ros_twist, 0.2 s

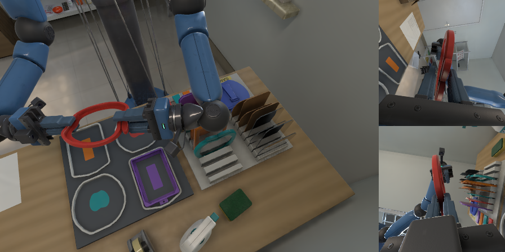R 511 -204 301, 35 93 11, 33 -1 -94, 11. L 560 -78 315, -35 -93 -11, -34 1 94, 26. Base. Camera 853 -11 741, -46 17 -87, 35 94 0

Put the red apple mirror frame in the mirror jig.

right_twist: {linear: {x: -0.012, y: -0.038, z: -0.007}, angular: {x: 0.00, y: 0.00, z: 0.00}}
right_gripper: {position: 0.000}
left_twist: {linear: {x: 0.035, y: 0.088, z: -0.012}, angular: {x: 0.17, y: -0.20, z: -0.02}}
left_gripper: {position: 0.026}
cmd_vel: {linear: {x: 0.000, y: 0.000}, angular: {z: 0.00}}
